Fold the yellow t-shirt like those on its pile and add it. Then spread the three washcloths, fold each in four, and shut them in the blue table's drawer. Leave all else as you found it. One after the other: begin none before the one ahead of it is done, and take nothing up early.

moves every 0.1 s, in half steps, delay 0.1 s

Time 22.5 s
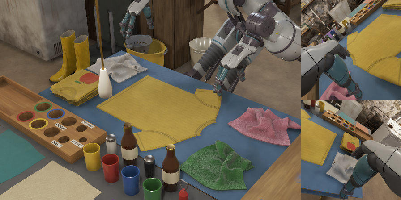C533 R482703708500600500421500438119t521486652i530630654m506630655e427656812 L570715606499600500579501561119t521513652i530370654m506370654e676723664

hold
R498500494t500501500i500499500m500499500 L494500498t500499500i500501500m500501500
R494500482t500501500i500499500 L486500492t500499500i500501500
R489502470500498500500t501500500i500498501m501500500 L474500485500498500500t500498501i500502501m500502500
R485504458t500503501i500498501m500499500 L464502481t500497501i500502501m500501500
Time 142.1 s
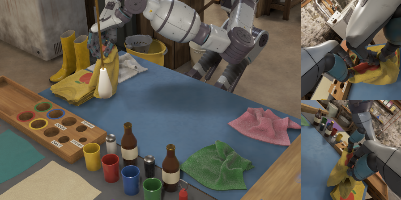C533 R453690651489599487468484407000t523550652i530571655m506568654e432661791 L446688625489599489599512501002t521453652i531431654m505430653e579689634

R454494505498480506500 L474494501498480506500
R456496503500482506500 L472496501498482506500
R454496503500484506500 L472498501498482506500
R456498503500482506500 L472498501500482508500
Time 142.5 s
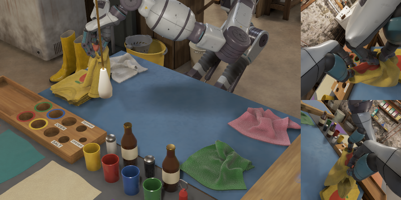C533 R442688651487598484484482403000t523551652i530571655m506568654e430663796 L439687625486598486597516517002t520453652i531431654m506430654e574689636

R454498503500482506500 L472496501500482508500
R454496503500482506500 L472496501498482506500
R454496501498482506500e498502506 L472498501498482506500
R454498501498482504500 L472498501498482506500
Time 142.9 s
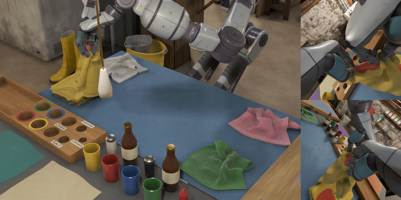C533 R432688652485597482498482402000t523551652i530571655m506568654e429664798 L433686625484597484593521530002t520453652i531432654m506430654e569689637

R454498501500482504500 L472498499498482506500
R454502501500482506500 L472500501500484506500
R452498497500484508500 L470500499500484506500
R452498497500484506500 L472498499498482506500
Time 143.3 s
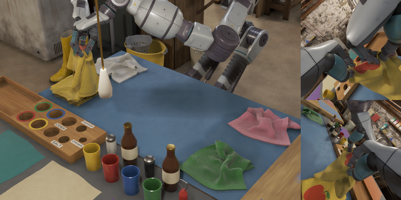C533 R421687651483596479512481403000t523551652i530571655m506568654e429667797 L427686625482597481587525542002t520453652i531432654m506430654e564689639

R456500495500482506500 L472498501498482508500
R456502495500482506500 L472498499498482508500e478494508
R456500493500482506500 L472500497498482506500e474492509
R456500491500482508500 L474500495498482506500
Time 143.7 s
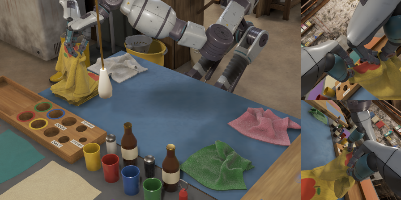C533 R412687649483596477526482405000t524551652i530571655m506568654e430669793 L421686624480595478580529553002t519453652i531432654m506430654e558688642

R458498491500482510500e511498474 L474500495500482508500
R458502489500482510500e513496470 L476502495500482508500
R458502487500482510500 L476504493500480510500
R458506485502482510500 L474504495498480510500
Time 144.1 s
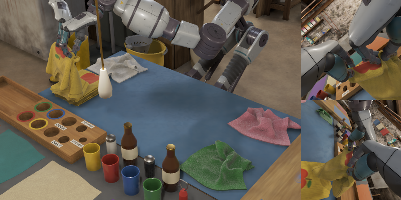C533 R403687647480594474540484410000t524551651i530571655m506568654e433669786 L415686623477594475570533564002t519453652i531432654m506430654e552689645

R458506485502482508500 L474506493498482508500
R460506485500484508500 L476504493500484508500
R464506485500486510500 L480504494500484508500
R472504487502488508500 L484504494498486506500
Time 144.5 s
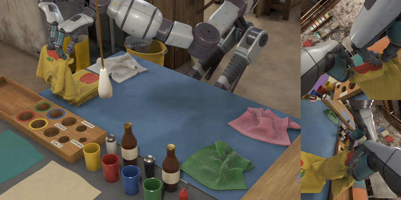C533 R394689643478593471552486416000t524551651i530571655m506568654e439668774 L410687621475593472559537572001t519453652i531432654m506430654e546690648

R482502490502492506500 L488504496498490506500
R490502494500496504500
hold
hold
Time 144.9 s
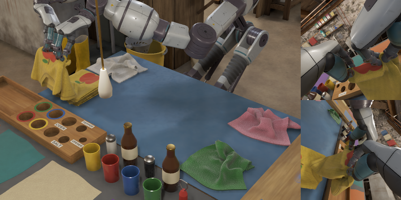C533 R391689641477593470556488418000t524551651i530571655m506568654e442666769 L408688620474592470554539574001t519453652i531432654m506430654e544690649

L500498500
hold
hold
hold
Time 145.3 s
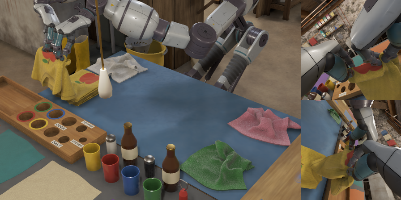C533 R391689641477592470556488418000t524551651i530571655m506568654e442666769 L408687621474592470555539574001t519453652i531432654m506430654e544690649

hold
hold
hold
hold
hold
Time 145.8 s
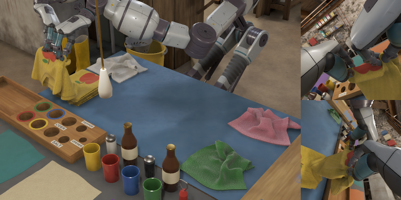C533 R391689641477592470556488418000t524551651i530571655m506568654e442666769 L408687621474592470555539574001t519453652i531432654m506430654e544690649

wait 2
R498494502500500502500 L500494500
R498488502498500502500 L500488500498500502500
R498480504496500504500 L500480502496500504500
R498478504496500506500 L500478502494500504500
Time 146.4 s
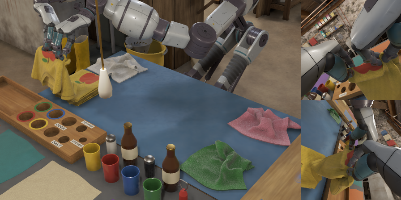C533 R391687641476592469556487418000t524551651i530571655m506568654e441666771 L408686621474591469554541574001t519453652i531432654m506430654e544690649

R498476504496500506500 L498476500494500506500
R498476502494500504500 L498476500496500506500e502488496
R498476502494500504500 L500474500496500506500
R498476504494500506500e490492518 L500474500494500506500
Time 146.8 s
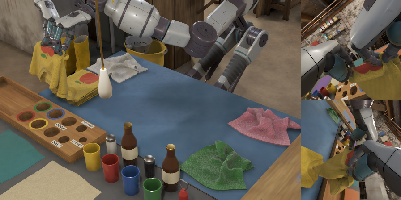C533 R391682642472590466556486419000t524551651i530571655m506568654e440665774 L407680621470589466553545572001t519453652i531432654m506430654e545688648

R498476504494500506500e490490520 L500474500494500504500
R498476504494500506500 L500476502494500504500
R498482504496500504500 L500482500496500504500
R496484500 L498486498498500504500
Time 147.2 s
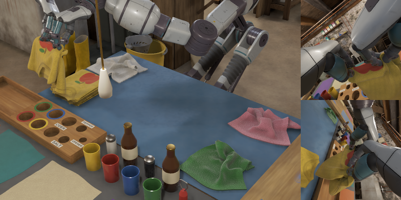C533 R390677642469587462557485419000t524551651i530571655m506568654e438664777 L407675621467586462551550570001t519453652i531432654m506430654e545686648

R498492500498500502500 L500492498
hold
R498500502
hold
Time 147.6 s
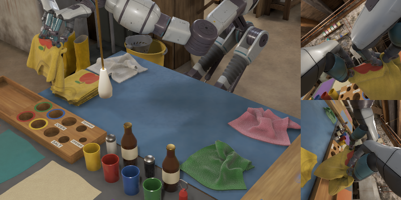C533 R390676642468586461557485419000t524551651i530571655m506568654e438664777 L407673621466586461551551570001t519453652i531432654m506430654e545686648

hold
hold
hold
hold
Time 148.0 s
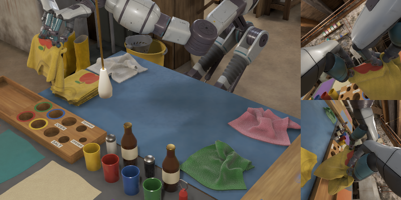C533 R390675642468586461557484419000t524551651i530571655m506568654e438664777 L407674621466586461551551570001t519453652i531432654m506430654e545686648

hold
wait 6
R500500506 L500500502
R498498510502502498500 L500498506
R498496514 L498496512498500498500
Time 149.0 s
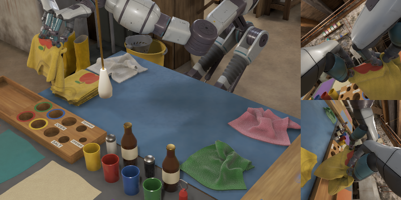C533 R390676643468586461557485419000t524551651i530571655m506568654e437664778 L407674621466586462551551570001t519453652i531432654m506430654e545686648

R498494516500502498500 L498496514498502498500
R498496518500502498500 L498496514500502498500
R498496518500502498500 L498496514500502498500
R500496516500502498500 L498496514500502498500
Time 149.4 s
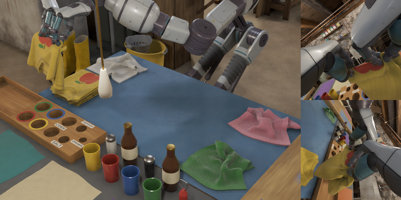C533 R390675646469587462555484418000t524551651i530571655m506568654e435664782 L406673624467586461552551569001t519453652i531432654m506430654e544686649

R498496518502502498500 L498496516500502498500
R498494518502502496500 L498494516500502496500
R498494518 L498494514
R498496514500502498500 L498496512500502498500
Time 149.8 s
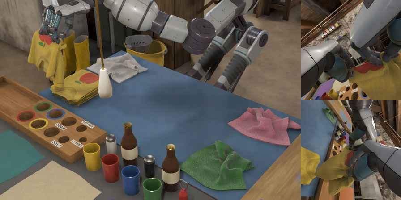C533 R390674649470588463554484417000t524551651i530571655m506568654e434664784 L406672627468587462554550568001t519453652i531432654m506430654e542685650

R498498512 L498498508
R500498506 L500498504500502500500
hold
L502498498
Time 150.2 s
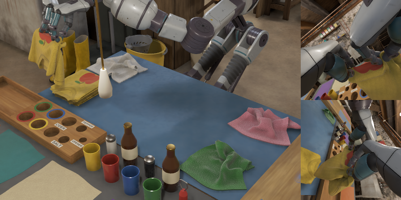C533 R389673651470588463553483417000t524551651i530571655m506568654e433665787 L405672629468587462555549567001t519453652i531432654m506430654e542685650

hold
hold
hold
hold
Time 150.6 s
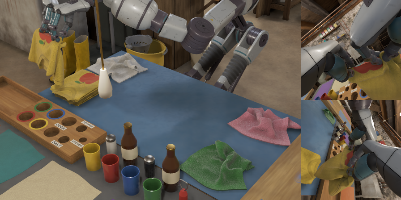C533 R389673651470588463553483417000t524551651i530571655m506568654e433664787 L405672629468587462555549567001t519453652i531432654m506430654e542685650

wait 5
R496502500 L496502498
R490506498 L492504498
R484512498502500498500 L486510498502500498500e490492506
R484514498 L484512496
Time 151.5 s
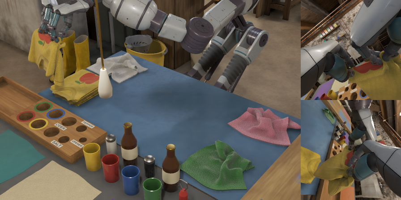C533 R388674651471588463553483417000t524551651i530571655m506568654e434665786 L404672629468587463555549567001t519453652i531432654m506430654e541685650

R482514500 L484512498502500500500
R484516502502502498500 L484514500502500500500
R486516502 L486514500502500498500
R488516500502500500500 L490514500502500498500
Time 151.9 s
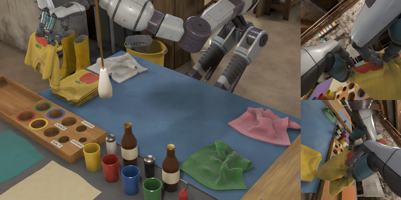C533 R384678651472589465552483416000t524551651i530571655m506568654e435665782 L400676628469588465556547568001t519453652i531432654m506430654e538685653

R492516500502500500500 L494514500
R496516502502500498500 L498514500502500500500
R500516504504500498500 L500514502504500498500
R502514506504500498500 L504514504504500496500
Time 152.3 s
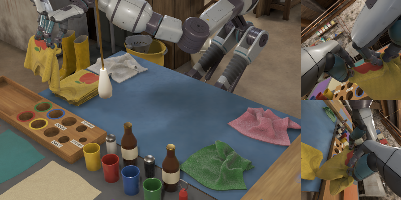C533 R383681651473590466552484416000t524551651i530571655m506568654e436666781 L399679629470589466556545569001t519453652i531432654m506430654e537686653

R506514508504498498500 L508514508504498496500
R508514512504498496500 L510514510504498496500
R508514512506498496500 L512514512504500496500
R508514512506500496500e496498510 L512514512504500498500
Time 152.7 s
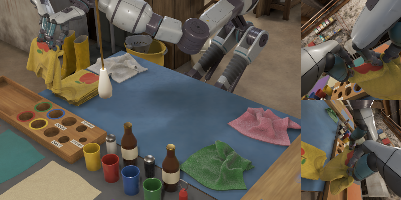C533 R385684653475592469553485416000t524551651i530571655m506568654e435668782 L401682631473591469557541571001t519453652i531432654m506430654e538687653

R512514510504500496500 L512514510504498498500
R512514512504498498500 L512514508504498496500
R510514512506498496500 L512514508506498496500
R510514510506498496500 L514514508506498496500e508500494
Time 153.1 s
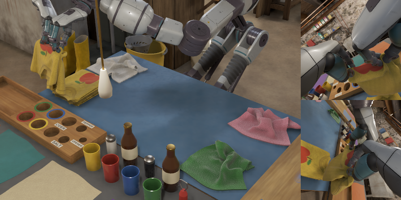C533 R387687655478593472553487416000t524551651i530571655m506568654e434668785 L404685633475593472557538573001t519453652i531432654m506430654e539689653

R512514506504498496500 L516514506504498496500
R512514506504498496500 L514514506504498496500
R510514504504500496500 L512514504504498496500
R508516502506500496500 L510514500504500496500
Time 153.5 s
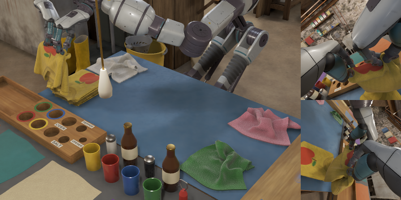C533 R390690657480595474554488416000t524551651i530571655m506568654e433670785 L406689635478594474557534575001t519453652i531432654m506430654e540690652

R506518498506498496500 L508516496504500496500
R506516494 L508518494506498496500
R506518494504498498500 L510518494506498496500
R508518494506498496500 L510516494504498496500
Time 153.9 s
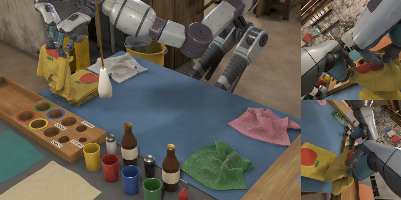C533 R391694656483596477554490417000t524551651i530571655m506568654e435671783 L408692634480595478557530576001t519453652i531432654m506430654e541692651

R510516492 L510514490502498496500
R510514492504500498500 L510512490504500496500
R506512494504500498500 L508510492
R504508496 L506508494
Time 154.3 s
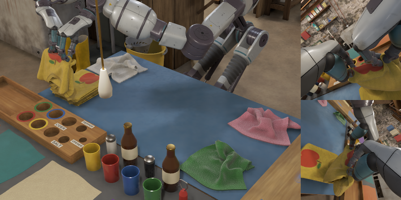C533 R393697654485597480555491417000t524551651i530571655m506568654e436671780 L410695633482596480558527577001t519453652i531432654m506430654e542692651

R502504498
hold
hold
hold
hold
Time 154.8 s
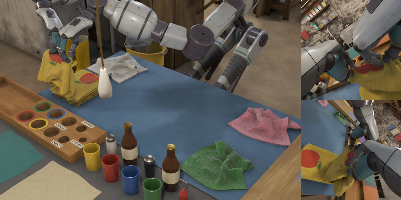C533 R394698654485597480555491417000t524551651i530571655m506568654e436672779 L411696633483596480558526577001t519453652i531432654m506430654e543693651

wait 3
R504502500 L504502498502498498500
R508506498502498498500 L510506496
R512510498 L514508496502498498500
R516510496504498498500 L518512496
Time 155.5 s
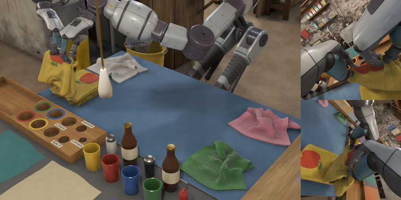C533 R395699654486597481555491417000t524551651i530571655m506568654e436672779 L412697632484597481557525578001t519453652i531432654m506430654e543694650

R518512498 L520514498504498498500
R518514500504498498500e498500502 L522514498
R516516504 L520514500504498496500
R514516504504498498500 L518516504
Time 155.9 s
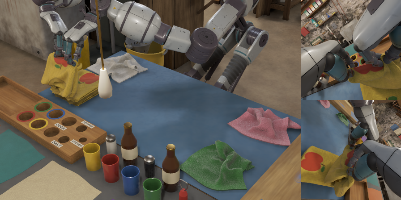C533 R399702654488598483556493417000t524551651i530571655m506568654e436673780 L417700633485598483556522580001t519453652i531433654m506430654e546696649

R514518508 L514516506504498496500
R512518508502500496500 L514518508e510502494
R510518510502500496500 L514518510502500498500
R512518512504498498500 L514516510502500498500
